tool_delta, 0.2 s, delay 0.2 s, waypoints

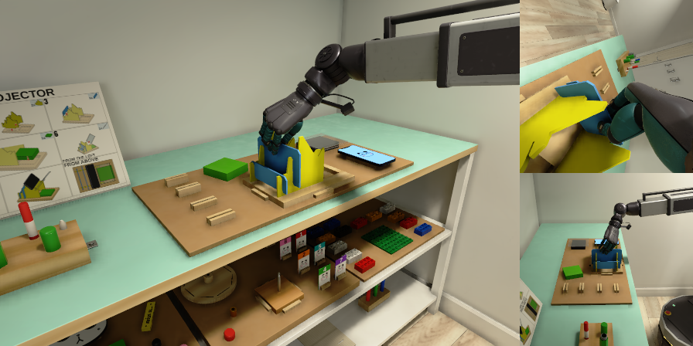R 31 267 773, -26 88 41, -78 6 -63, 0, tips 15 40 122, 21 55 121, 5 54 122, -12 54 119, -27 52 107. Base. Camera 1147, -1 39 92, 100 3 0

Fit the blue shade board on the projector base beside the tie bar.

R505501508500500500500t501510496i500494498m500496498l500500500 B500500500
